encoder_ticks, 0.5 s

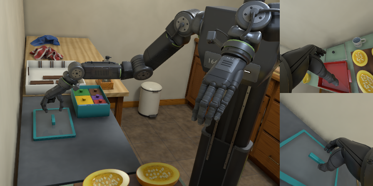R joints -5 36 31 74 35 -53 -2, 398 -622 932, -1 0 -100, 84 -54 -1, 46, tips 12 10 105, 20 68 105, 5 68 105, -8 34 55, -18 33 50. L joints 120 37 -112 113 74 -69 80, 529 99 1275, 0 0 -100, -100 0 0, 81, tips 13 10 103, 18 -89 104, 3 -90 105, -11 -90 102, -24 -88 86. Torso joints 915. Base. Camera 1021 268 1511, -75 -53 -40, -61 78 12
1994,2462,2397,2889,2442,1443,2026,46,12,10,105,20,68,105,5,68,105,-8,34,55,-18,33,50,3418,2467,777,3331,2893,1265,2957,81,13,10,103,18,-89,104,3,-90,105,-11,-90,102,-24,-88,86,915,0,0,2048

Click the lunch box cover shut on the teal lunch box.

2006,2458,2385,2858,2450,1468,2006,44,12,12,105,20,66,105,5,66,105,-8,34,55,-18,33,49,3418,2467,777,3331,2894,1265,2957,81,13,10,103,18,-89,104,3,-90,105,-11,-90,102,-24,-88,86,915,0,0,2048
